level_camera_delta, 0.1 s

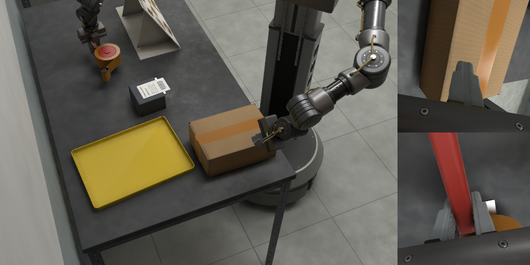R -478 1338 1601, -7 99 8, 85 2 52, 22. L 170 1248 1015, -43 79 44, -27 -58 77, 0. Base. Camera 1397, -1 77 64, 100 2 0

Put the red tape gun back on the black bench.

R500519501498500498478 L501500500500500500501 B500500500
